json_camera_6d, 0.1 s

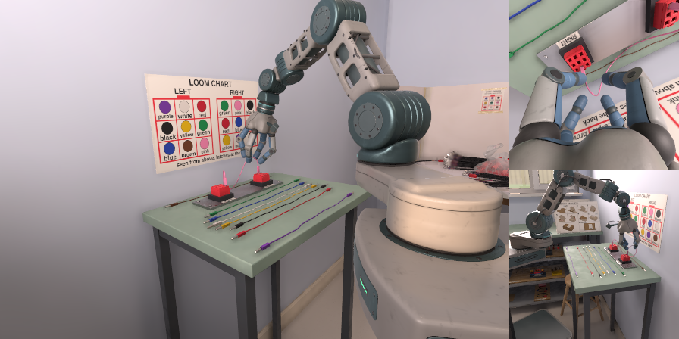R -6 -46 965, -25 91 34, -89 -35 29, 44, tips 0 -31 157, 31 0 158, 0 31 157, -31 0 157. Base. Camera 1120, -4 -98 -22
{"arm": {"position": [-0.006, -0.046, 0.965], "rotation": [-0.386, 0.226, -0.894, -0.888, -0.353, 0.294], "gripper": 0.044, "thumb": [0.000, -0.031, 0.157], "index": [0.031, 0.000, 0.158], "middle": [0.000, 0.031, 0.157], "ring": [-0.031, 0.000, 0.157]}, "base": [0.000, 0.000, 0.000]}

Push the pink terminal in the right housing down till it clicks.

{"arm": {"position": [-0.010, -0.045, 0.967], "rotation": [-0.458, 0.205, -0.865, -0.857, -0.361, 0.368], "gripper": 0.044, "thumb": [0.000, -0.031, 0.157], "index": [0.032, 0.000, 0.158], "middle": [0.000, 0.031, 0.157], "ring": [-0.032, 0.000, 0.157]}, "base": [0.000, 0.000, 0.000]}
